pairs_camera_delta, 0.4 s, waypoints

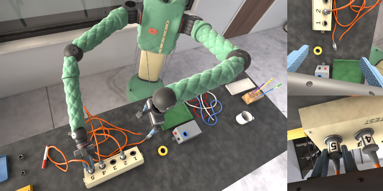R -313 423 933, 36 92 -14, 90 -30 32, 27. L 25 121 764, -25 52 82, -25 -85 46, 110. Camera 1986, 11 -50 -86

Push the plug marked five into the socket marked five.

R: position x=+3 y=+0 z=-2 rotation rx=-0.1 ry=+0.3 rz=-0.4 grip=+16 | L: position x=+0 y=-4 z=+0 rotation rx=-0.1 ry=+0.0 rz=+0.0
